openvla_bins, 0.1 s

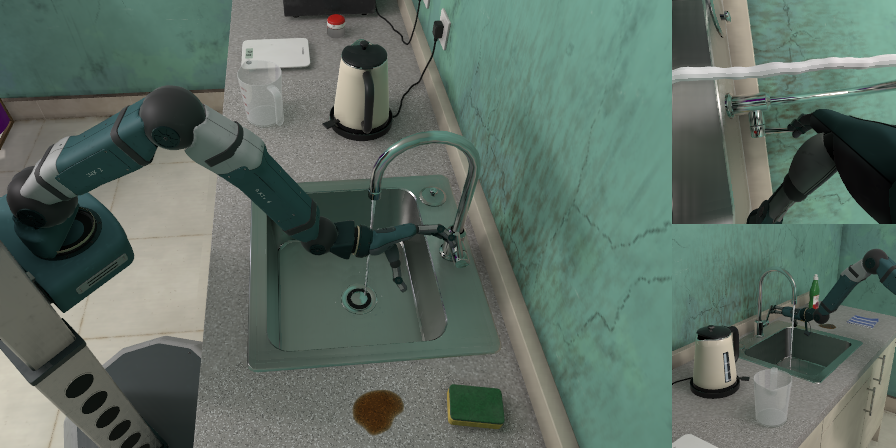R 189 85 1064, 69 70 19, 71 -70 -6, 96, tips 15 -22 118, 21 115 118, 5 112 120. Camera 1861, 1 -65 -76

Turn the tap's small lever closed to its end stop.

134 127 128 128 128 128 255 128 128 128 128 128 128 128 129 127
